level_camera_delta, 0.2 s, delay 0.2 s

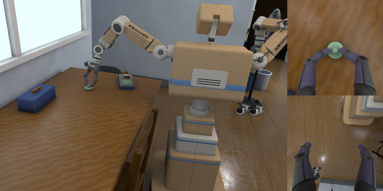R 818 506 1676, -1 100 -10, -100 0 10, 126, tips 0 -74 146, 0 74 147. L -320 664 1525, -23 90 -37, -84 1 54, 24, tips 0 20 146, 0 -20 146. Base. Camera 698, 3 43 90, 100 -7 0

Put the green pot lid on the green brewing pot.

R500500500500500500500i500500500 L500508500500500500489t500494500i500505500
